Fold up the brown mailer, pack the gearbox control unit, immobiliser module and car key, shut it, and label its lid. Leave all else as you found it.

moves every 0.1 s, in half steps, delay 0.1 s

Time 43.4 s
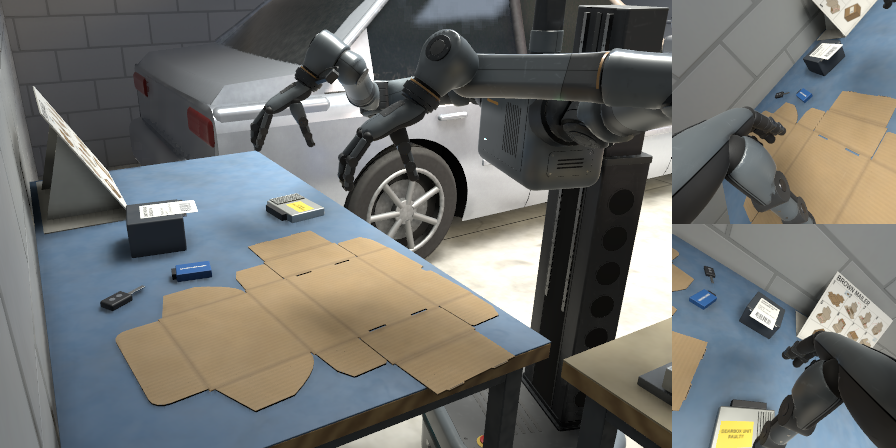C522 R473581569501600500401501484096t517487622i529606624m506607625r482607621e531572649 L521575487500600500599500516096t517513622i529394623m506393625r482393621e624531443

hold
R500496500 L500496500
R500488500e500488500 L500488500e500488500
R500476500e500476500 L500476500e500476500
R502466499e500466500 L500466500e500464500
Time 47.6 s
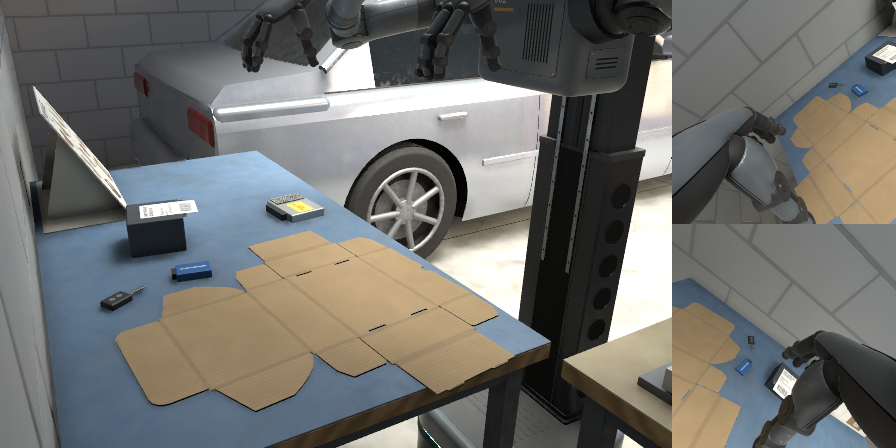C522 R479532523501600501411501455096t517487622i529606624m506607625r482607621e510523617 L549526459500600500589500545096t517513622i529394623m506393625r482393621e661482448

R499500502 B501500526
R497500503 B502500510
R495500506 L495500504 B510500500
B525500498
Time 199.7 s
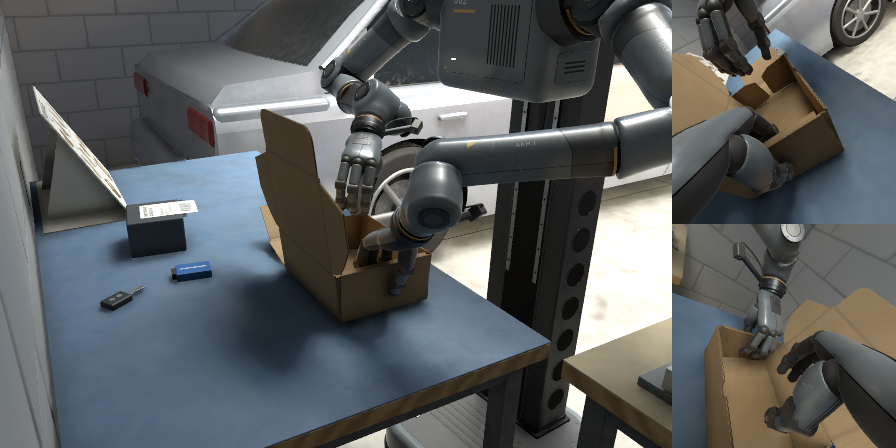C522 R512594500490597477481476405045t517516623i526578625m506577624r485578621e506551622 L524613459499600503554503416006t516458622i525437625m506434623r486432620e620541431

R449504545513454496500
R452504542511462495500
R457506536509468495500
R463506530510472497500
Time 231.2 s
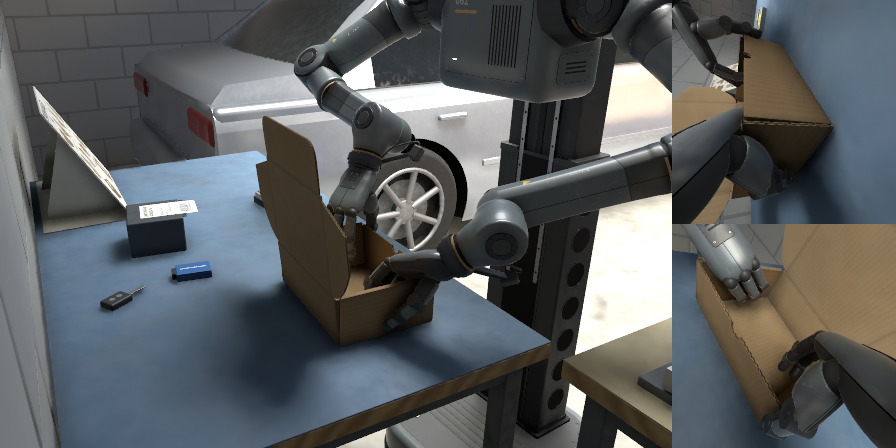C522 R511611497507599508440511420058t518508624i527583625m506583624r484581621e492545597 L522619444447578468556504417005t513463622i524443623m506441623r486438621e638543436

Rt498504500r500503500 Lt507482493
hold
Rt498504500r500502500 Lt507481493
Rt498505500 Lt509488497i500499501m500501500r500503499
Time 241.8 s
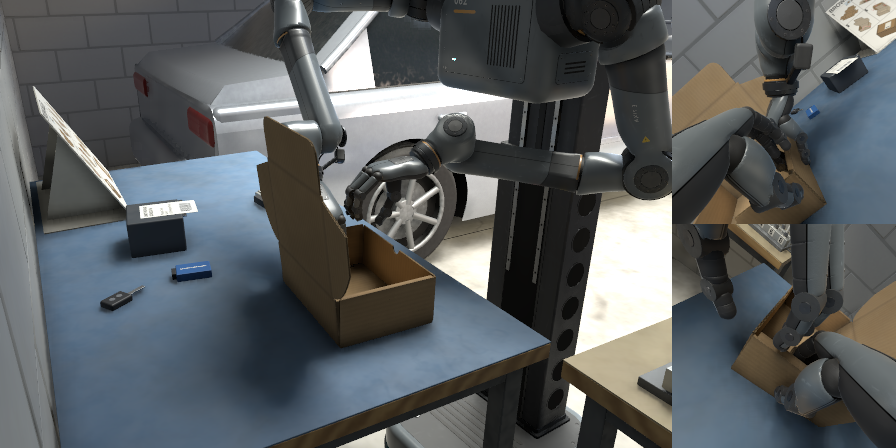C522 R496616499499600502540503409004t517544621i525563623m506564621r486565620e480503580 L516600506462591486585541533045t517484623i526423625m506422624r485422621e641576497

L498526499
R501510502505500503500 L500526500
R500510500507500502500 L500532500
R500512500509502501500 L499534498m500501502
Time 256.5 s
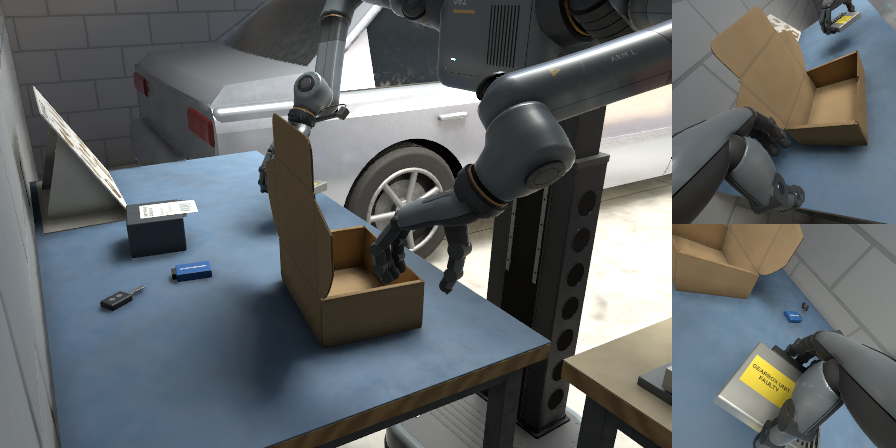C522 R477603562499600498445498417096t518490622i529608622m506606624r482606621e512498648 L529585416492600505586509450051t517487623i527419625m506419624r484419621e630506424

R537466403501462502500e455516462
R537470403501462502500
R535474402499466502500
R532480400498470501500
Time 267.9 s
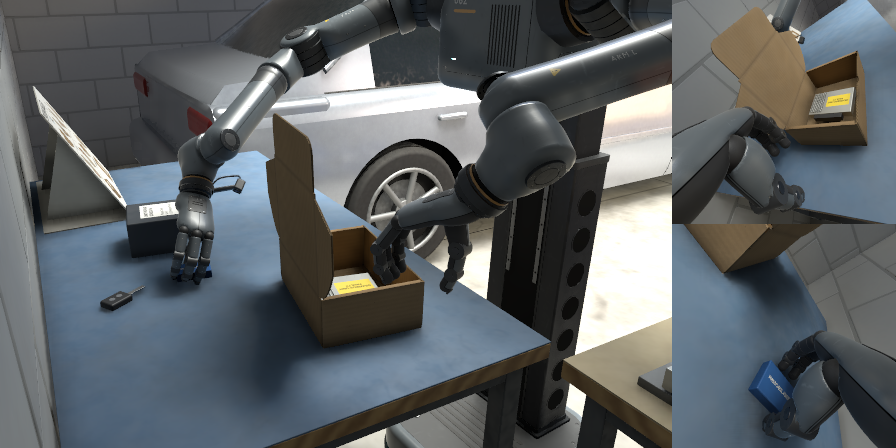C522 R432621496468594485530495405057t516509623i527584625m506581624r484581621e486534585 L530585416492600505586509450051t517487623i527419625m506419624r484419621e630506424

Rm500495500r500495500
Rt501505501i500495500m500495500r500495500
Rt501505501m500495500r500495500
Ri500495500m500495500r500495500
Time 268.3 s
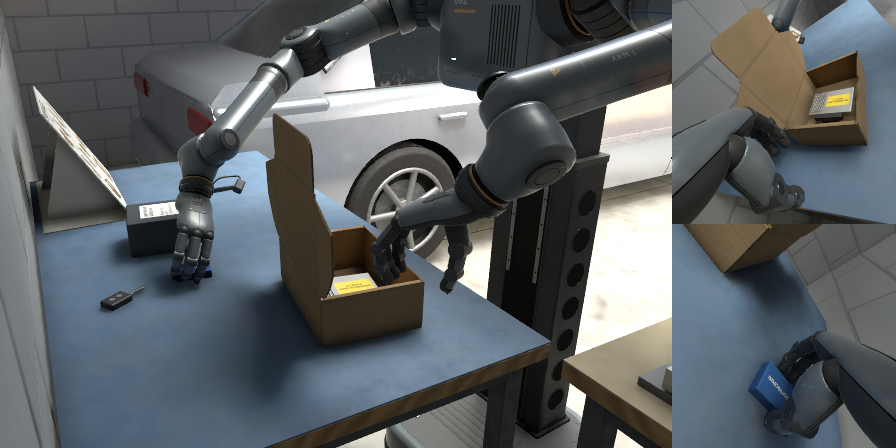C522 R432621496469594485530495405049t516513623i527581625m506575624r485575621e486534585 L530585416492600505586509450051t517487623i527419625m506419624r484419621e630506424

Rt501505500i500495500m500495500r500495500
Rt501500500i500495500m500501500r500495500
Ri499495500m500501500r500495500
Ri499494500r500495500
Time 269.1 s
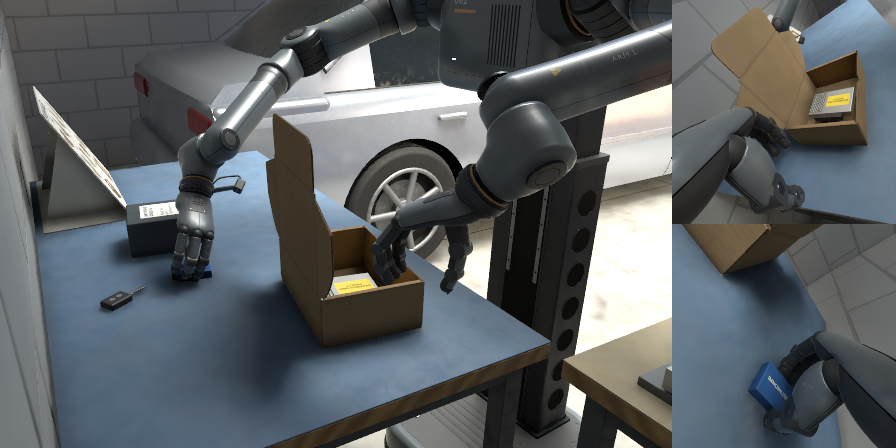C522 R432621495469594485530494405043t516513624i526572625m506573625r486563621e486534585 L530585416492600505586509450051t517487623i527419625m506419624r484419621e630506424

Rt501506500i500495499m500499500r500503500
Rt501512499i499493498m500497499
Rt501518498i499490497m500495499
Rt501518497i499488497
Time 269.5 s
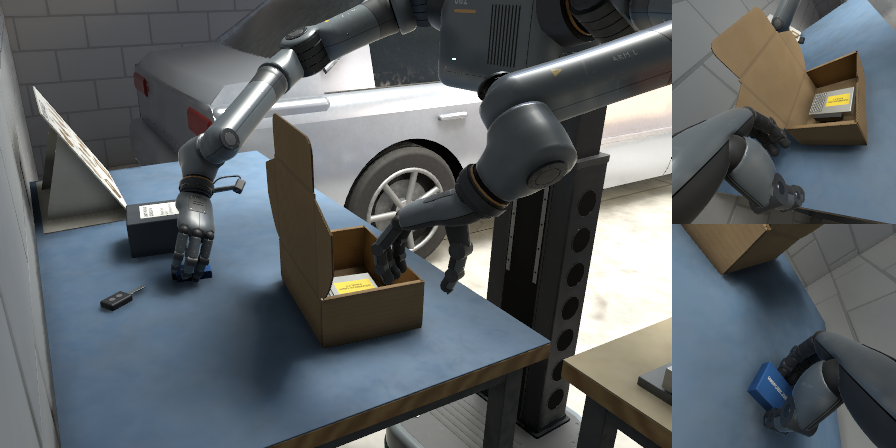C522 R432621495469594484530494405041t516514624i526571626m506572625r486563621e486534586 L530585416492600505586509450051t517487623i527419625m506419624r484419621e630506424

Rt502519497i499486497m500493499
Rt502518497m500493498r500498500
hold
hold
R499492504e493484504
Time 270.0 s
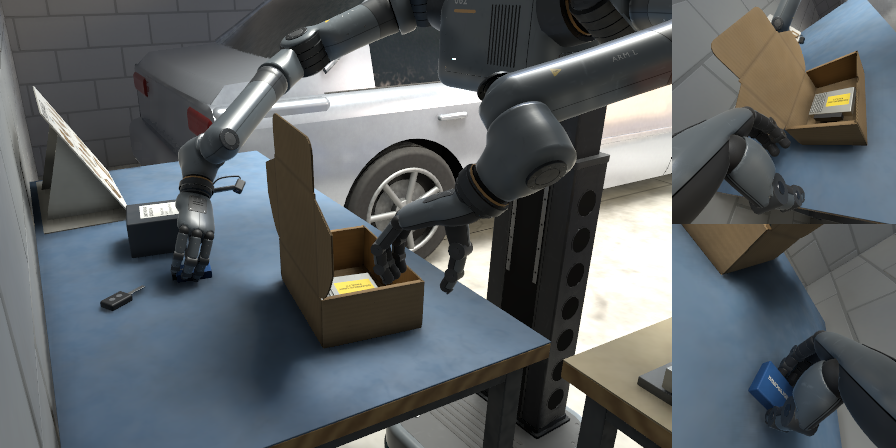C522 R432621495469594484530494405039t516516624i526571625m506572625r486563621e486534586 L530585416492600505586509450051t517487623i527419625m506419624r484419621e630506424

R500474506e487470512
R502452506t502516498i499488497m500494499
R507448508t502513498i499489497m500495499
R504464505
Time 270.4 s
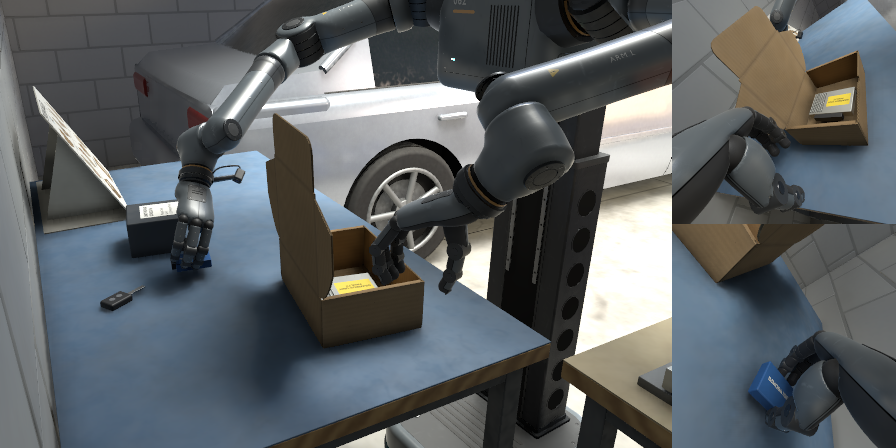C522 R432616496469594485530495405039t516516624i526570625m506571625r486562621e484529589 L529585416492600505586509450051t517487623i527419625m506419624r484419621e630506424

Rt503514498i499490498
Rm500496499
hold
hold
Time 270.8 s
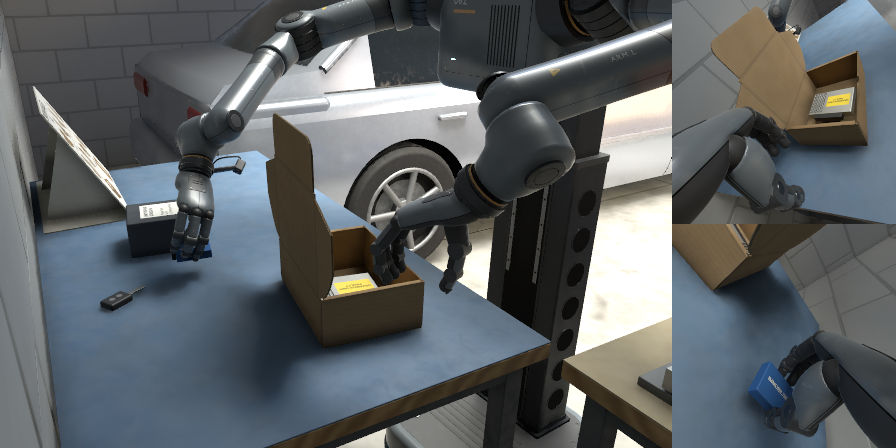C522 R432611497469594485530495405039t516515624i526570625m506571625r486562621e483526591 L529585416492600505586509450051t517487623i527419625m506419624r484419621e630506424

R502498501
R502474501
R501432502
R498400501e487436525
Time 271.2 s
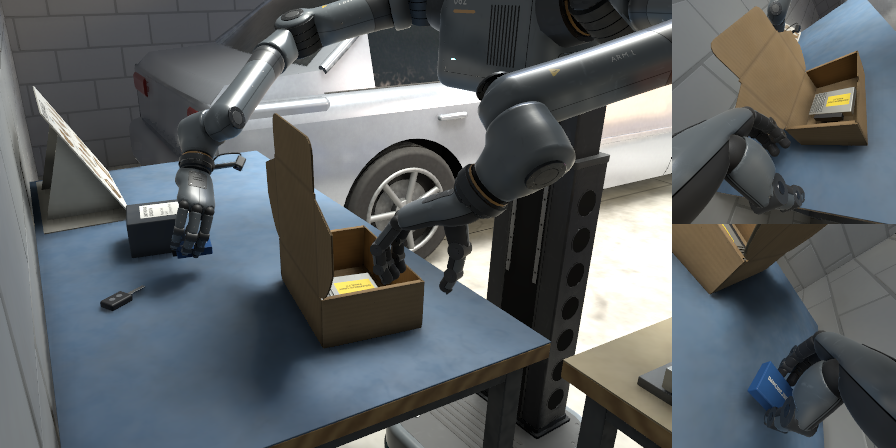C522 R433607497469594485530494405039t517515624i526570625m506571625r486562621e483524592 L529585416492600505586509450051t517487623i527419625m506419624r484419621e630506424

R500392500t501516498e491430526
R501394502502500499500t501517497i499489497
R501394502t501519497i499488497m500495498
R498394501t502520497i499487497
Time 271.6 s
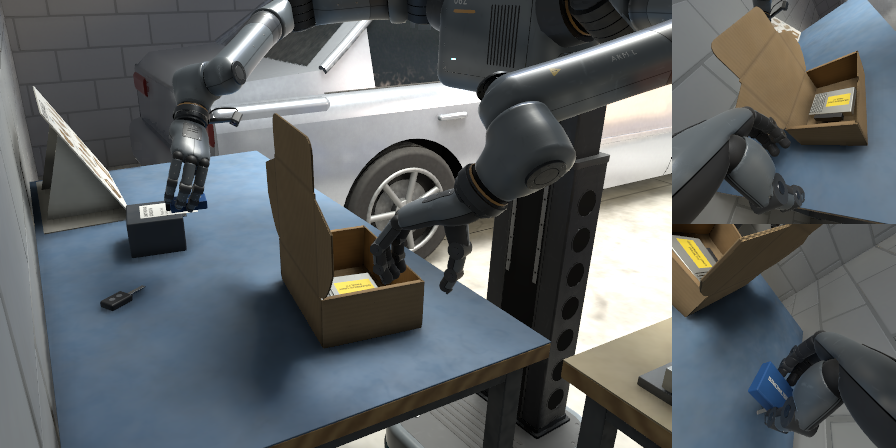C522 R433584497469594485530495405039t516515624i526570625m506571625r486562621e481511597 L530585416492600505586509450051t517487623i527419625m506419624r484419621e630506424

R498392501e503448516
R500394500
R500392500
R500394500
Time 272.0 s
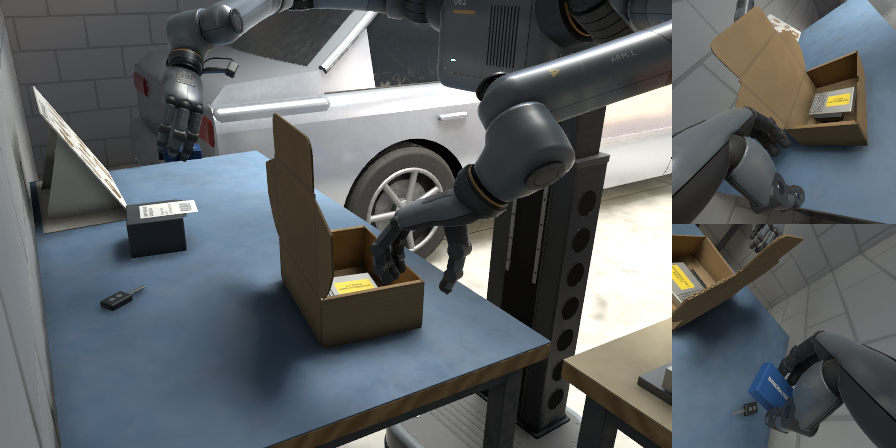C522 R433561497469594485530494405039t515515624i526570625m506571625r486562621e481500601 L529585416492600505586509450051t517487623i527419625m506419624r484419621e630506424

R498394501500502500500
R511400496e507456504
R533408492
R562434485502502501500
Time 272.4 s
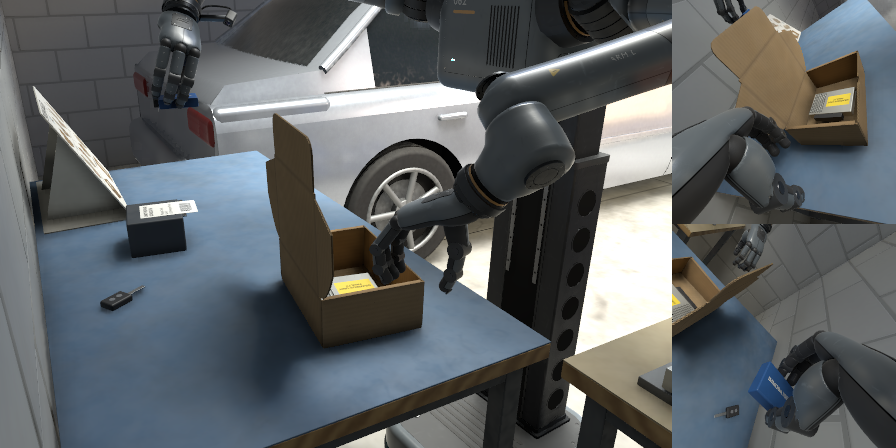C522 R434538496469594485529494405039t515515624i526570625m506571624r486562621e483492603 L529585416492600505586509450051t517487623i527419625m506419624r484419621e630506424

R586468480502504501500
R599490476500504500500
R605498474
R605502474500504500500e504482501
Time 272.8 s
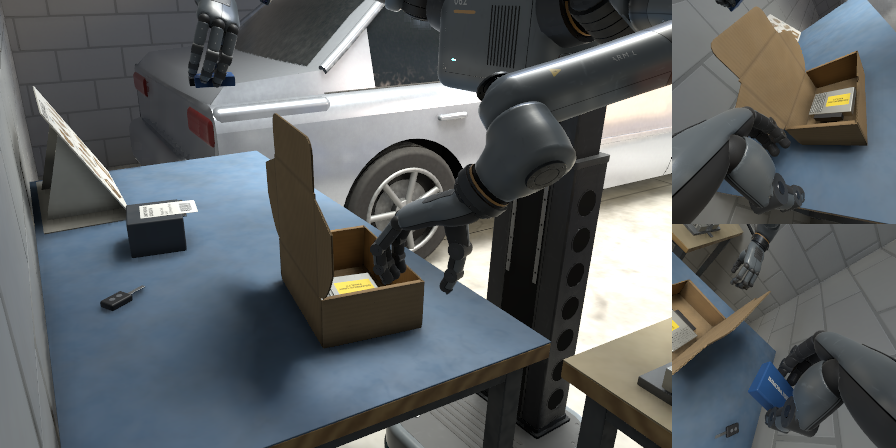C522 R453531491468594486527495404039t515515624i526570625m506571624r486562621e485486606 L530585416492600505586509450051t517487623i527419625m506419624r484419621e630506424

R603500475e503480491
R605500474498504499500e500488487
R605500474e497492478
R603498475499502498500
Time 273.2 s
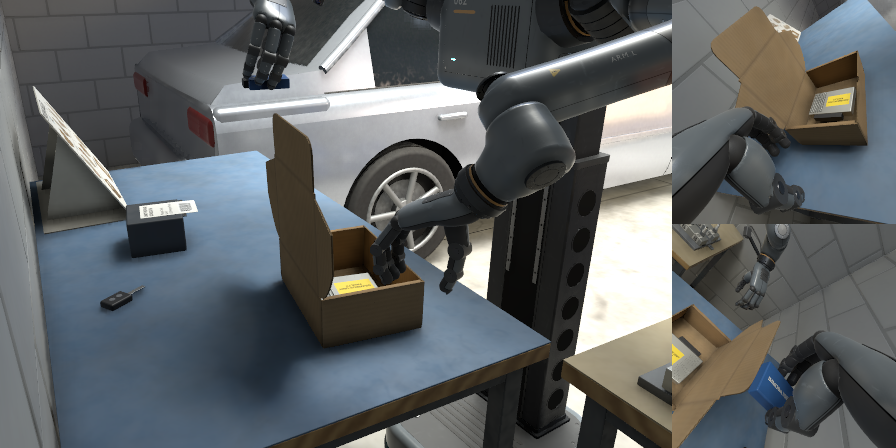C522 R476532485468594487524495403039t515515624i526570625m506571624r486562621e485482604 L530585416492600505586509450051t517487623i527419625m506419624r484419621e630506424

R603500475499504498500t504519497
R599512476
R592530478500504500500
R568556483
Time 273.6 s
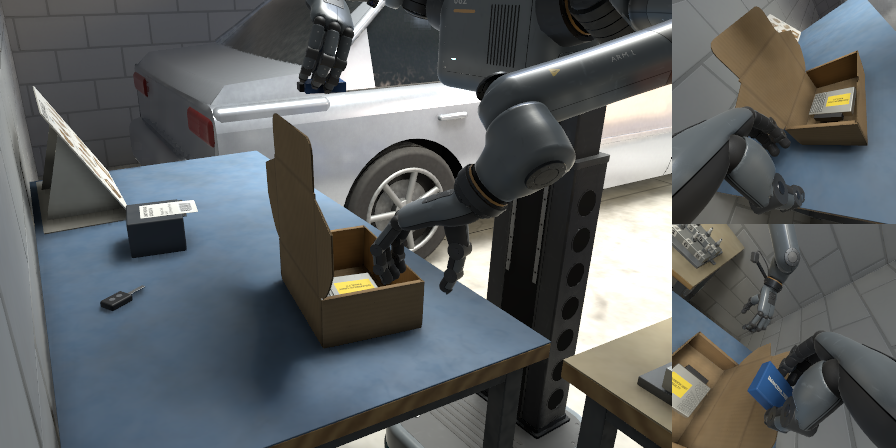C522 R498533479468594488522495403039t517515624i526570625m506571624r486562621e484482596 L530585416492600505586509450051t517487623i527419625m506419624r484419621e630506424

R535584491e488546468
R510600499498500499500t502517497i499489497m500495499e489556485
R501606502t502514498i499490497m500496499
R500606500499500498500t502515498
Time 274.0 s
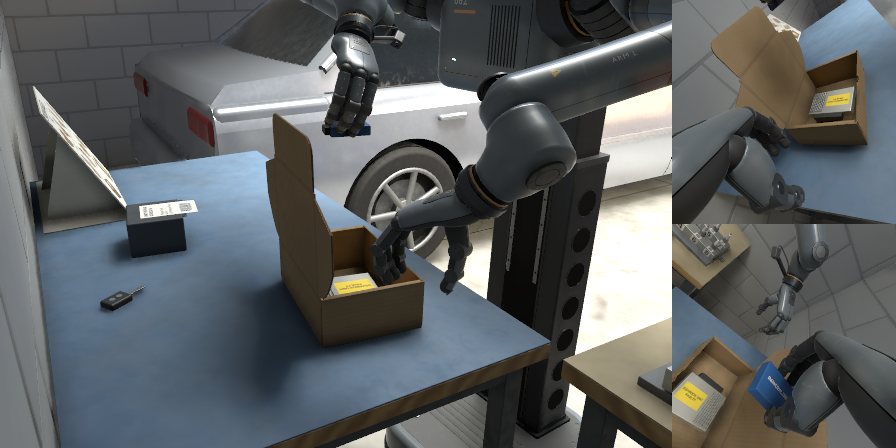C522 R505552477467594488521495402039t517515624i526570625m506571624r486562621e481491589 L530585416492600505586509450051t517487623i527419625m506419624r484419621e630506424

R502604499i499490498
R502604499
R500604500498500501500t501514498e504574493
R500606500t501515498i499489498e508576493
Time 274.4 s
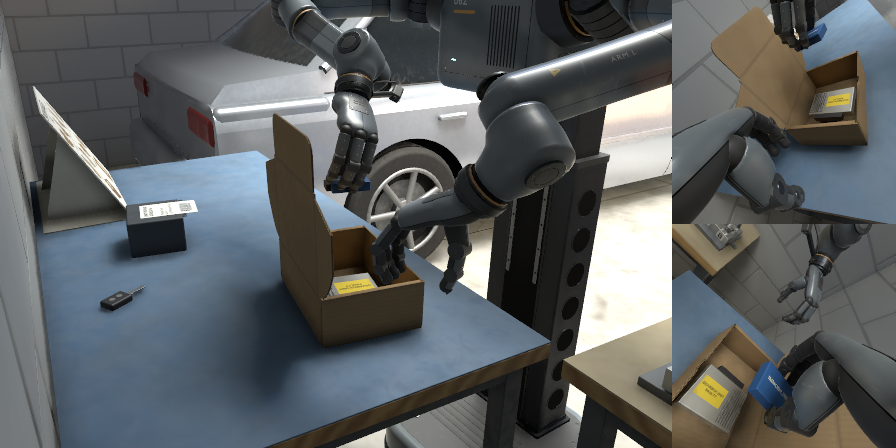C522 R505576477468594489521495402039t517515624i526570625m506571625r486562621e480507586 L529585416492600505586509450051t517487623i527419625m506419624r484419621e630506424

R500606500e511576496
R500582500t502517498i499488497m500495499e511558496
R500536500500502500500t502519497
Ri499487497
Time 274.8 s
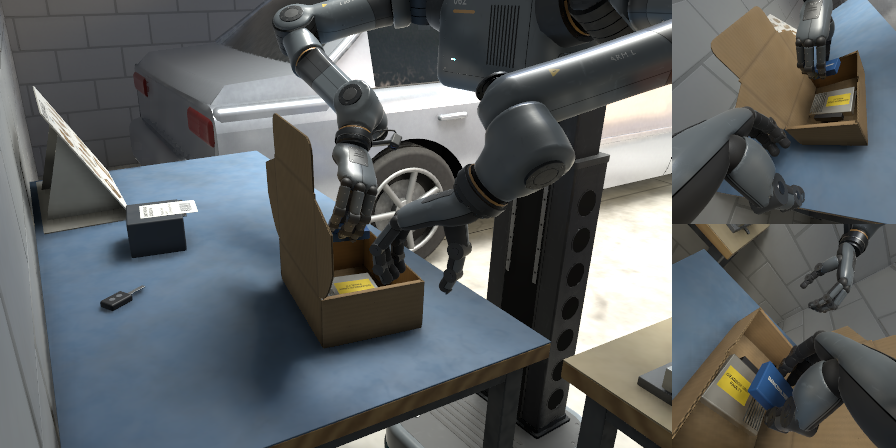C522 R505595477468594488521495402039t516515624i526570625m506571625r486562621e482522585 L529585416492600505586509450051t517487623i527419625m506419624r484419621e630506424

Rt502514498i499490498m500496499
hold
hold
R498536499
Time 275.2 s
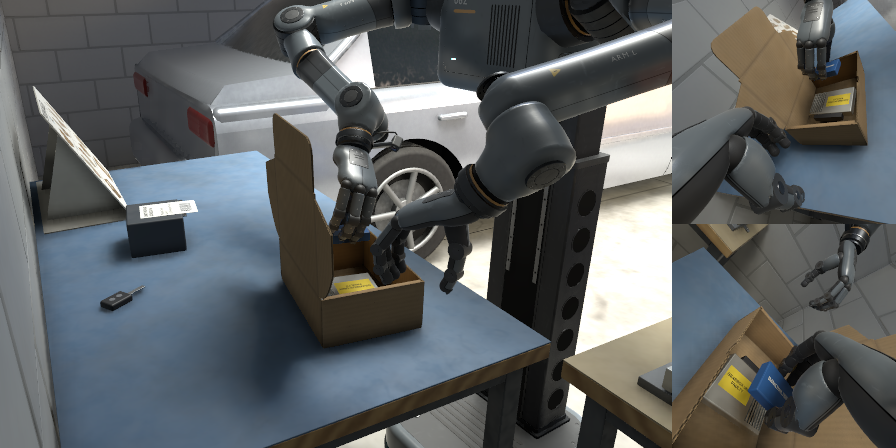C522 R505595477467594488520495402039t516515624i526570625m506571625r486562621e482523585 L530585416492600505586509450051t517487623i527419625m506419624r484419621e630506424

R497572497
R497580497t502515498
R498570499t502517497i499489497
R500556500t502519497i499488497m500495498
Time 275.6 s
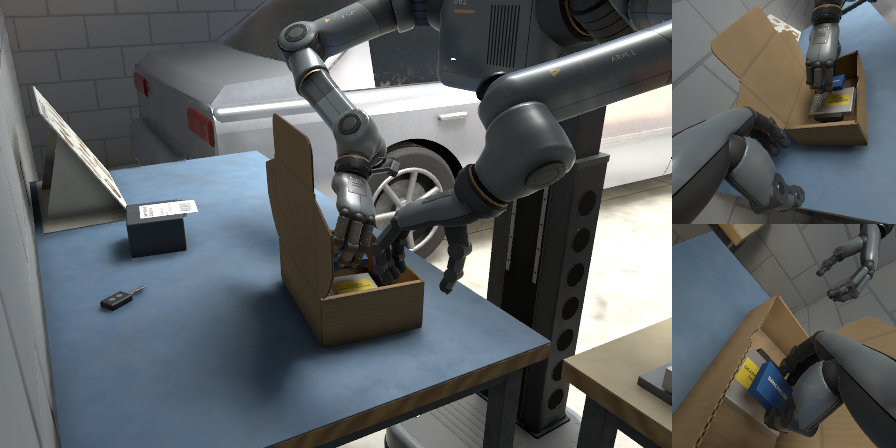C522 R504609476468594489520495402039t516515624i526570625m506571625r486562621e485531584 L529585416492600505586509450051t517487623i527419625m506419624r484419621e630506424

R502540501t502517497
R500518500t502514498i499490498m500496499
R500504500
Rt502516498i499489497
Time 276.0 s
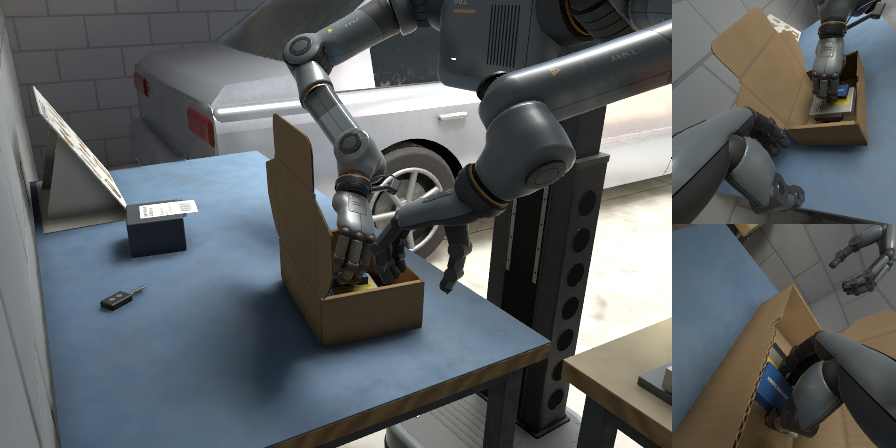C522 R504616476467594488520495402039t516515623i526570625m506571624r486562621e488538584 L530585416492600505586509450051t517487623i527419625m506419624r484419621e630506424

Rt502518497m500495499
Rt502514498i499491498m500496499
Rt501505500i500497500m500499500
Rt500499500i500501500m500501500r500501500
Rt500499500i500501500m500502500r500502500
Rt500498500i500502500m500502500r500503500
Rt500498500i500503500m500503500r500503500
Rt501495500i501508500m500507500r499507500
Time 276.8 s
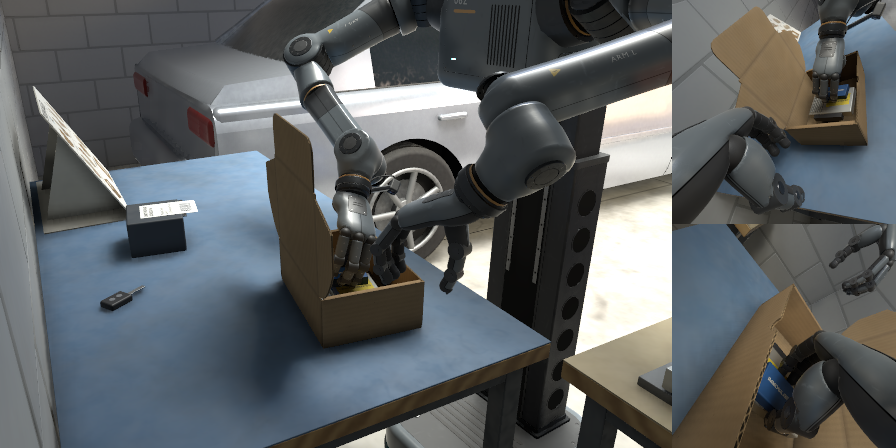C522 R504616476467594488520495402043t515512624i526571625m506573624r486564621e488538584 L530585416492600505586509450051t517487623i527419625m506419624r484419621e630506424

Rt501494500i501515499m500509500r499511500
Rt501498500i501515499r499516500
Rt501502500i501512499
hold
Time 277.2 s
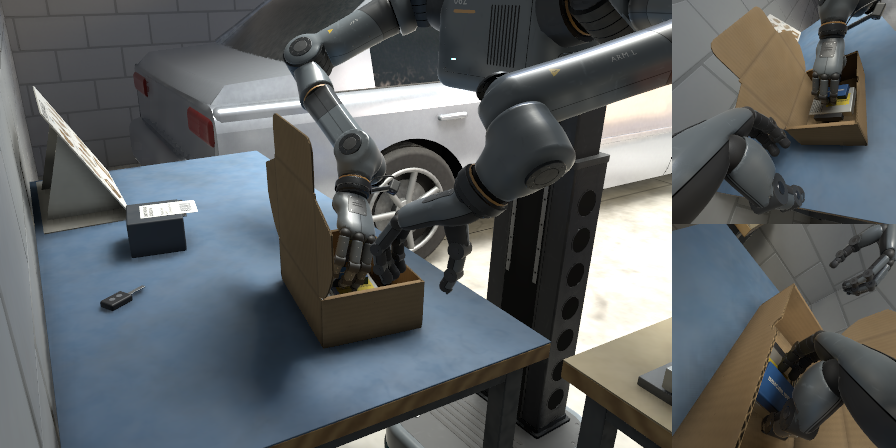C522 R504616476467594488520495402059t516507624i527584624m506581625r485576621e488538584 L529585416492600505586509450051t517487623i527419625m506419624r484419621e630506424

Ri500498500
Ri499494501
Rt500501500
Ri500496500
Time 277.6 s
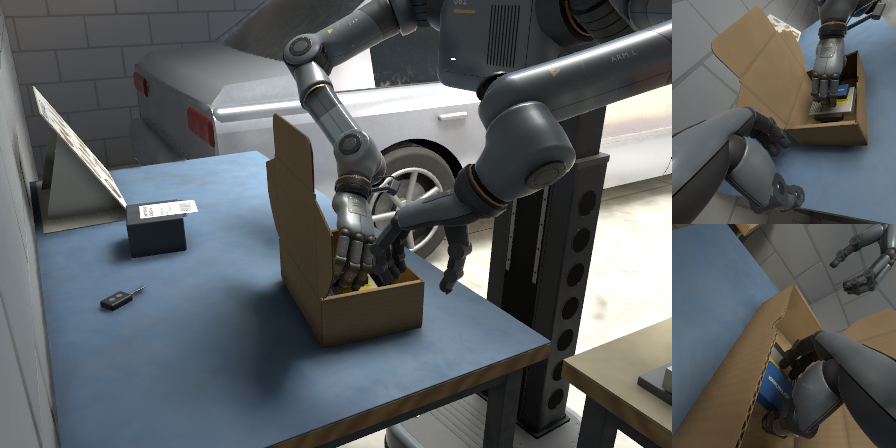C522 R504616476467594489520495402058t517510624i527586624m506582625r484583621e488538584 L529585416492600505586509450051t517487623i527419625m506419624r484419621e630506424

Ri500497500
R498494501m500501500e495490497 L501498496
R498458501e485466498 L511486474
R500418500i500501500e476442503 L520472448
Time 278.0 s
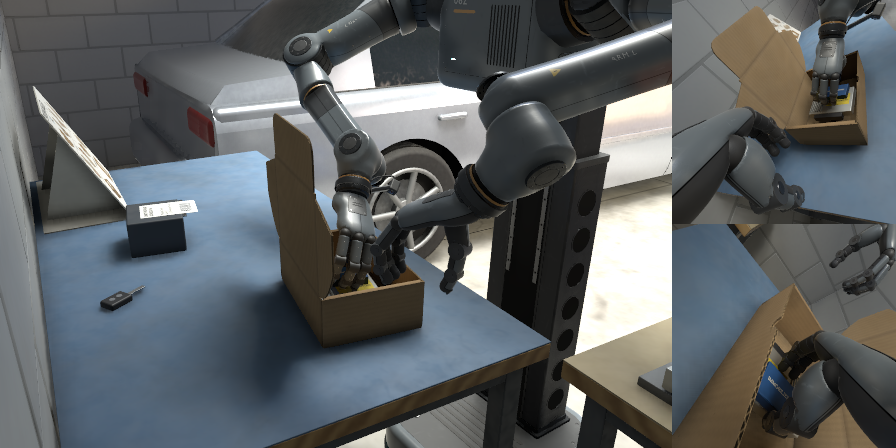C522 R504616476467594489520495402055t517511624i527582625m506582625r484583621e487537584 L530585415492600505586509450051t517487623i527419625m506419624r484419621e630506424

R502400501500498500500e474430504 L524466436
R500404506500496500500e476424510 L524468441
R482432529500486500500e481428533 L514480464
R462464553502476499500 L505492488
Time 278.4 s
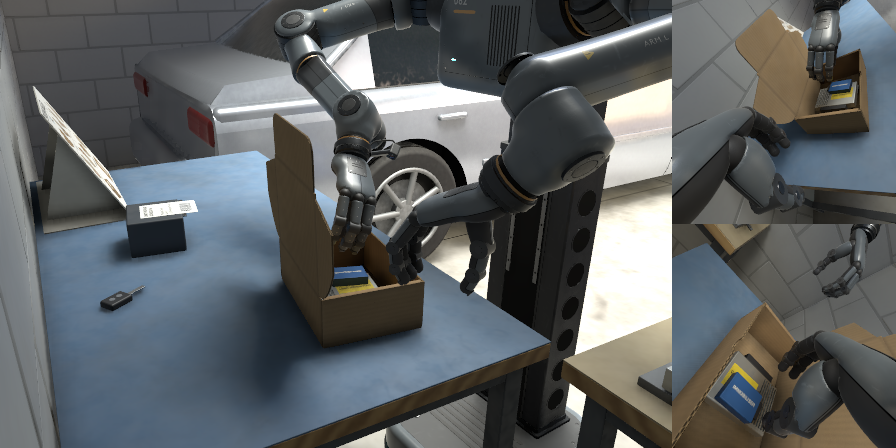C522 R504597477468594488521494402056t517511624i527583625m506583625r484583621e482523585 L534579403492600505586509450051t517487623i527419625m506419624r484419621e630504424

R447488573502470499500
R439498581500468500500
R438504584500468500500
R440504583502468499500
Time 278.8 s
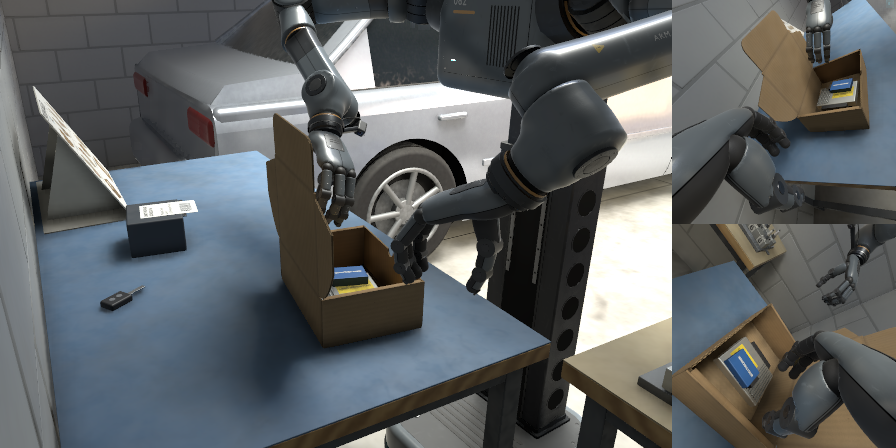C522 R494592491470594481541495409056t517511624i527583625m506583624r484583621e481508600 L534577402492600505586509450051t517487623i527419625m506419624r484419621e631504424

R440504583502468499500
R438504584501468498500
R434502585502468499500e514418479
R431500584502468499500e510460499
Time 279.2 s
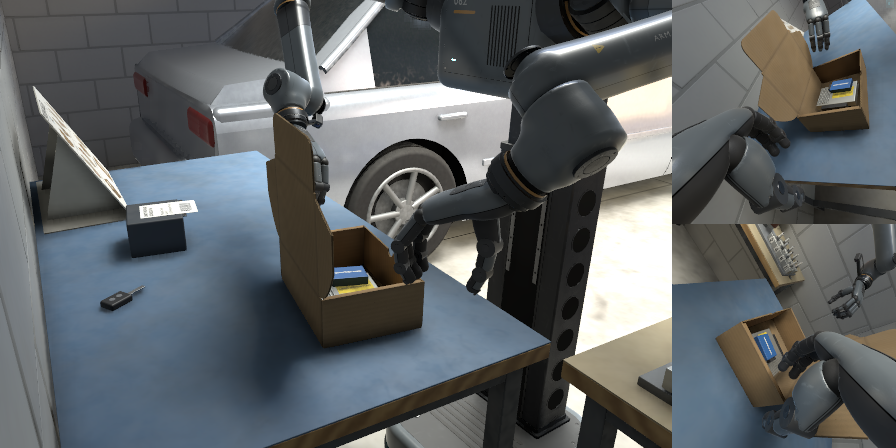C522 R482592509476594474562494421056t517511624i527583625m506583624r484583621e484487603 L535578402492600505586509450051t517487623i527419625m506419624r484419621e630504424

R432504579502466499500e504490507
R428502566502466499500e498512507
R422496524504470499500e489528485
R415492482504476499500e481542460
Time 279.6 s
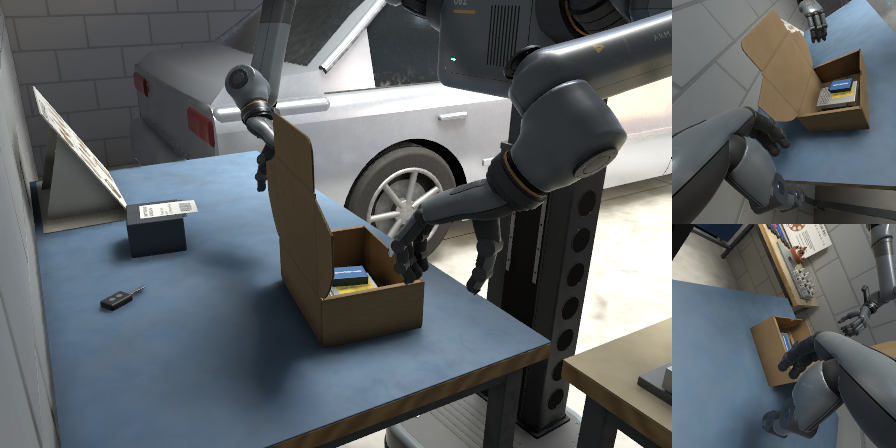C522 R468591525483593468579494439056t517511624i527583625m506583624r484583621e485483605 L535578402492600505586509450051t517487623i527419625m506419624r484419621e630504424

R416490450502480501500e479554444
R426488441502484501500e482558441
R457492461502490499500e492536461
R486496488
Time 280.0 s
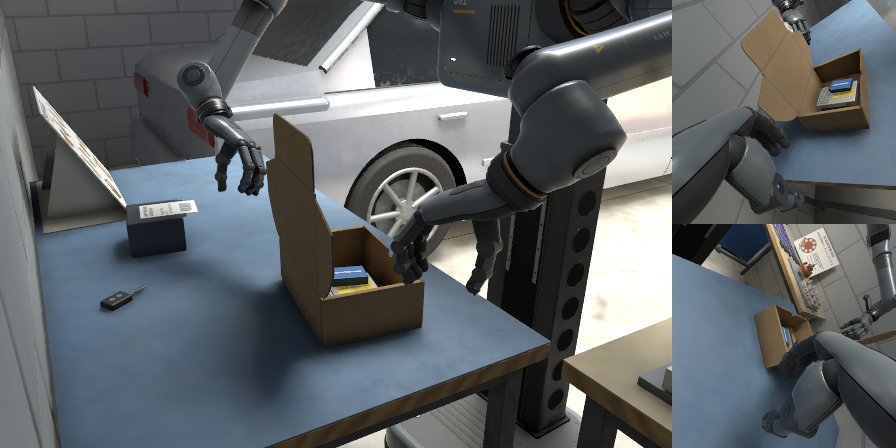C522 R451588517488594468588495452056t517511624i527583625m506583624r484583621e481494595 L534578401492600505586509450051t517487623i527419625m506419624r484419621e631504424

hold
hold
hold
hold
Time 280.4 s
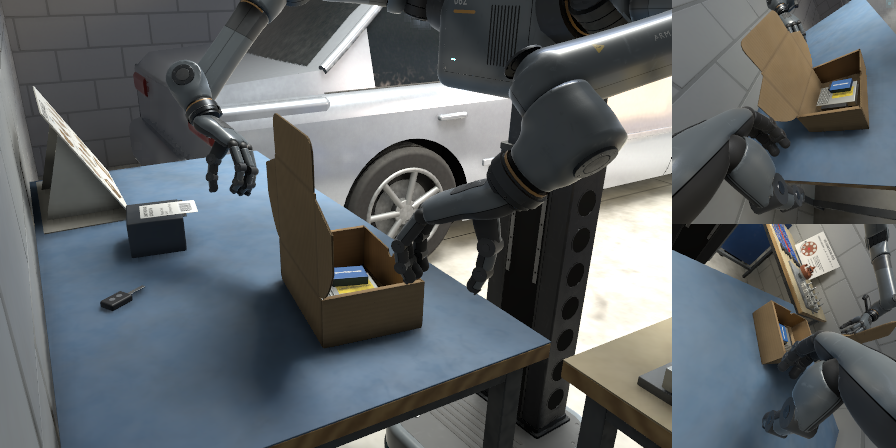C522 R449587516489594467589494454056t517511624i527583625m506583624r484583621e481496592 L535577402492600505586509450051t517487623i527419625m506419624r484419621e631504424

R500502500
R500502500
hold
hold
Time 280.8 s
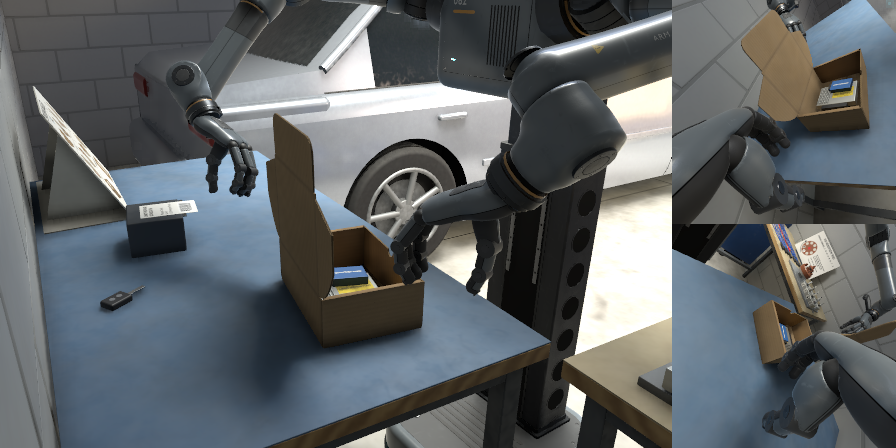C522 R449588516489594468588495454056t517511624i527583625m506583624r484583621e480496592 L534578402492600505586509450051t517487623i527419625m506419624r484419621e630504424

hold
B501500500
B507500499
B517500498
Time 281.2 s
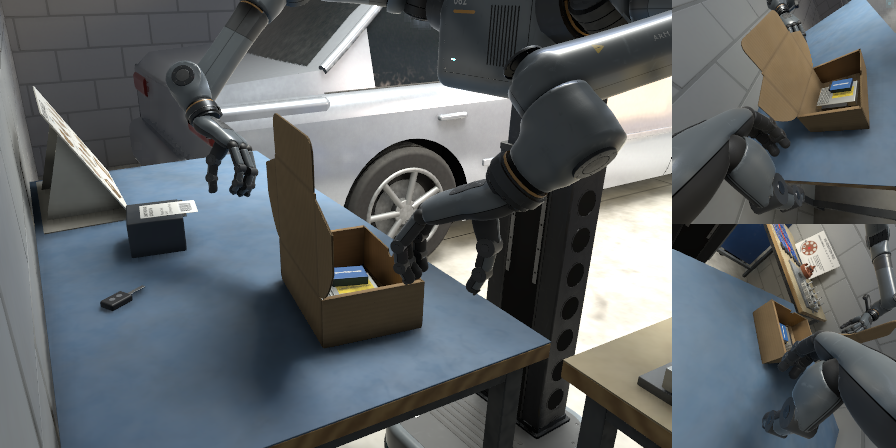C522 R449587515489594468588495454056t517511624i527583625m506583624r484583621e480496592 L534578402492600505586509450051t517487623i527419625m506419624r484419621e630504424

B530500496
R493506496500500500500 B541500495
B550500493
B555500493
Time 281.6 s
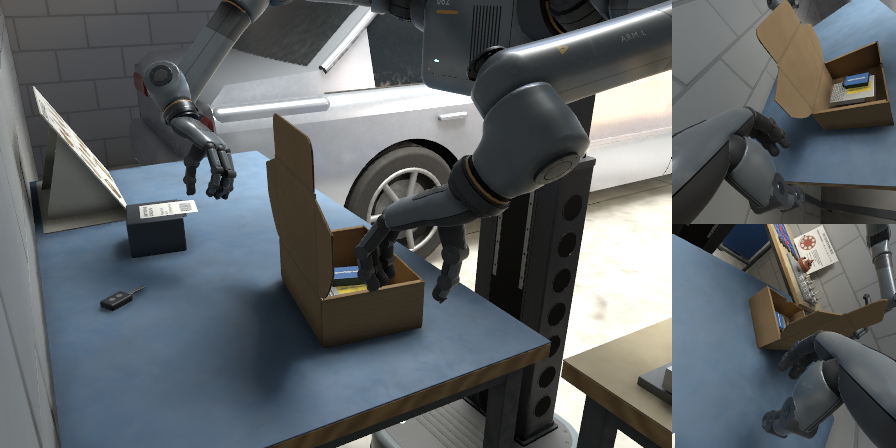C522 R436587510488594467588495453056t517511624i527583625m506583624r484583621e471496587 L521577395492600505585509449051t517487623i527419625m506419624r484419621e619504418

B559499492
B559499492
B556500494
B550500496
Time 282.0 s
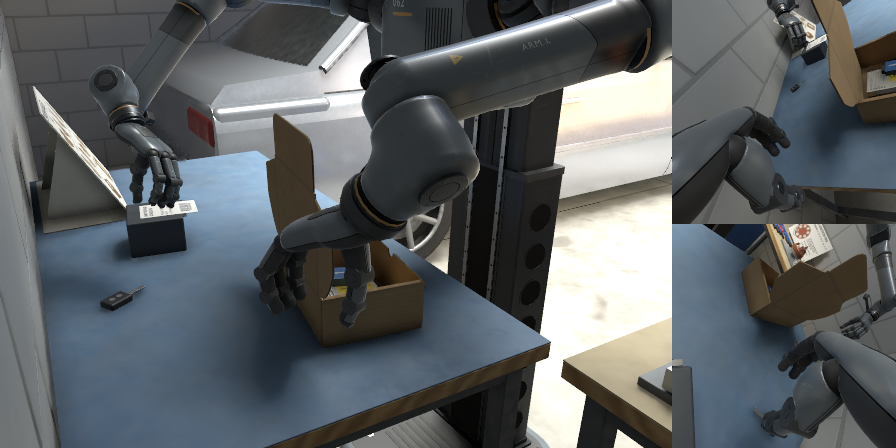C522 R413588501487594468587495450056t517511624i527583625m506583624r484583621e450496578 L495578384493600505584509446051t517487623i527419625m506419624r484419621e594504405

B542500495
R505496503 B532500495
B521500498
hold
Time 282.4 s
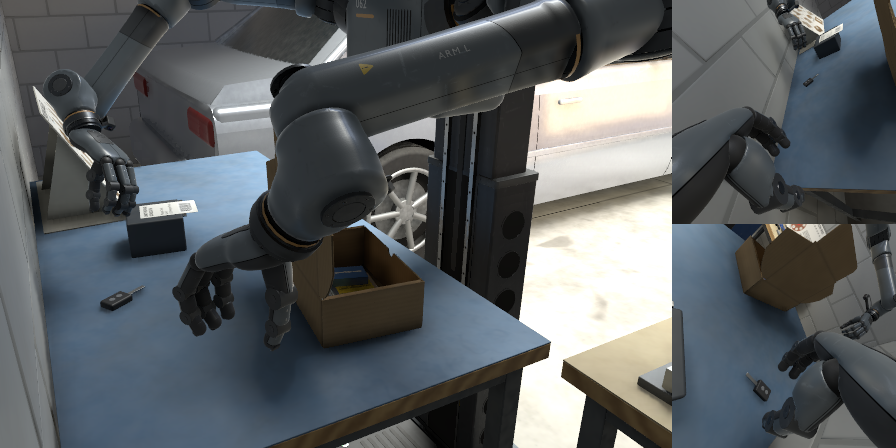C522 R398588494487594468586495450056t517511624i527583625m506583624r484583621e434496570 L479578376493600505583509446051t517487623i527419625m506419624r484419621e576504395

hold
hold
hold
hold
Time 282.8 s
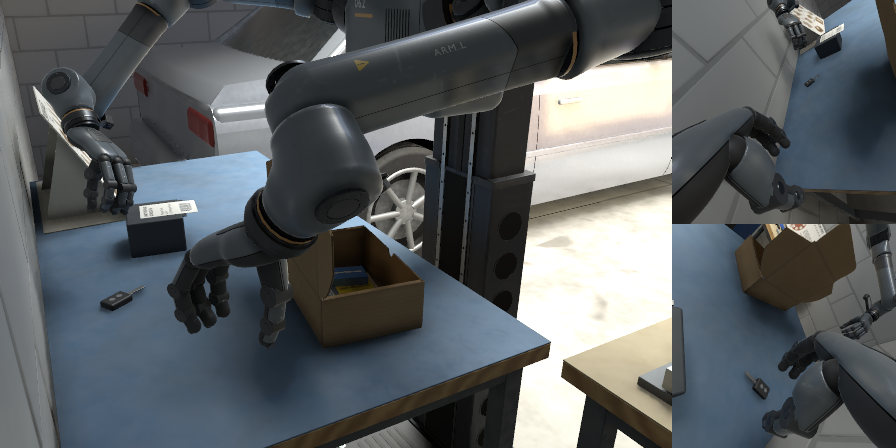C522 R398587494487594468586495449056t517511624i527583625m506583624r484583621e433496569 L478577376493600505583509445051t517487623i527419625m506419624r484419621e574504394

hold
hold
hold
hold
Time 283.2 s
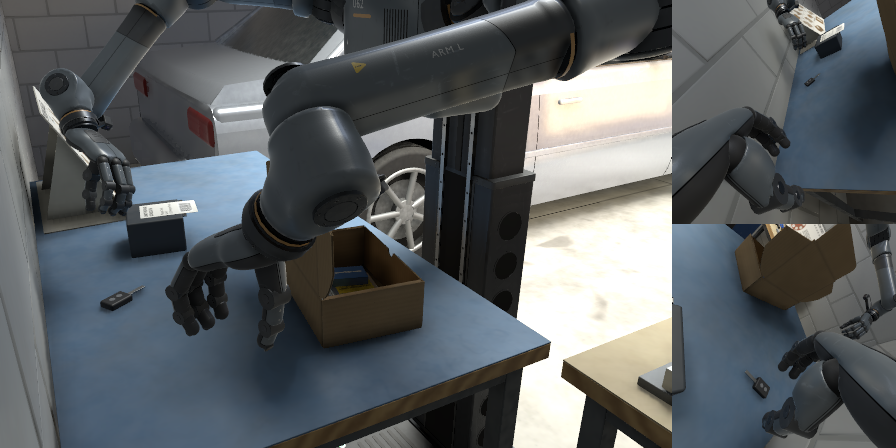C522 R397588494487594468586495449056t517511624i527583625m506583624r484583621e433496569 L477578376493600505583509446051t517487623i527419625m506419624r484419621e574504394

R512528471500496500500e497530482
R519556440500494500500e493556458
R524570428500494500500e497562442
R524566428500494500500
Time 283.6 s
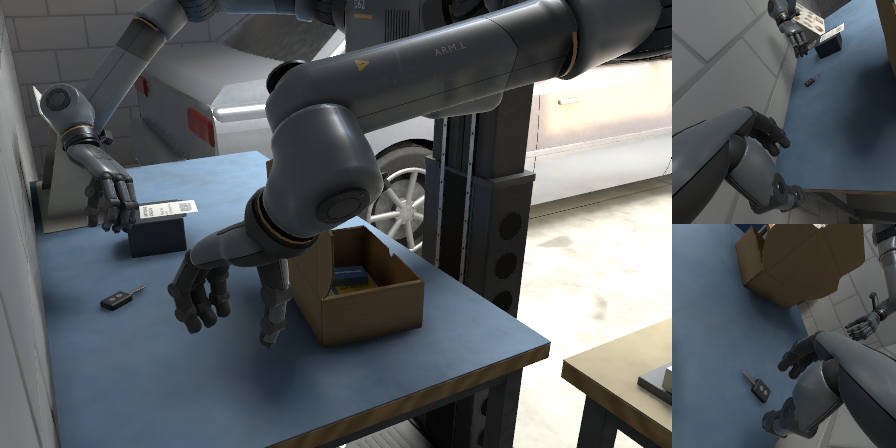C522 R400595486488594468588495452056t517511624i527583625m506583625r484583621e432502565 L477577376493600505583509446051t517487623i527419625m506419624r484419621e574504394

R527568431500494500500
R524568436498494501500
R516568457
R506566479501498502500
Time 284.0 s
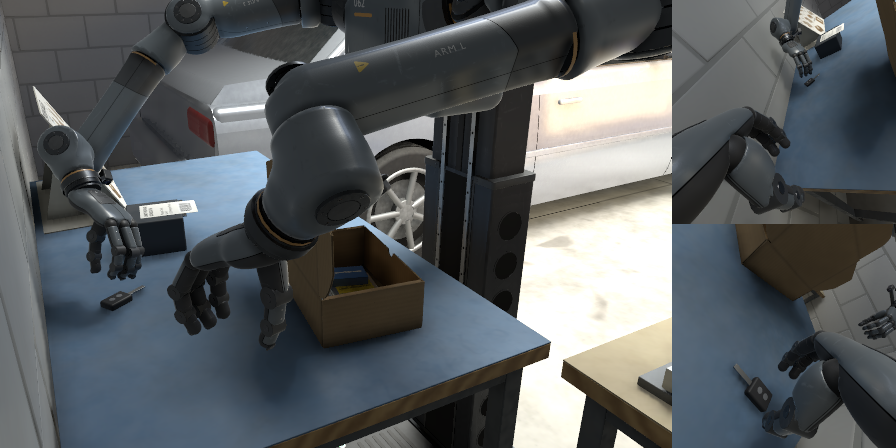C522 R405610471490594467590494456056t517511624i527583625m506583624r484583621e433516550 L478578376493600505583509446051t517487623i527419625m506419624r484419621e574504394

R500554494
R502538499
R501518502
R501508502
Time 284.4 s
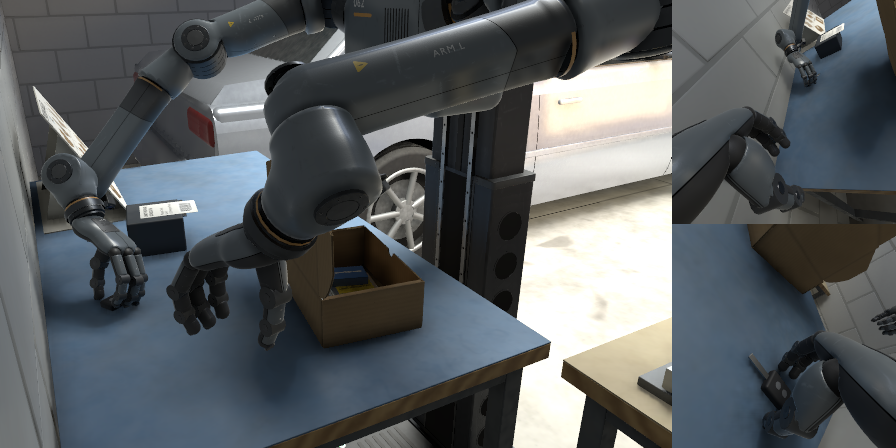C522 R405620469489594467590495457056t516511623i527583625m506583624r484583621e437527544 L478578376493600505583509446051t517487623i527419625m506419624r484419621e574504394

hold
R500506500499500498500
Rt501503500i500497500m500497500r500497500
Rt501505500i500495500m500495500r500495500
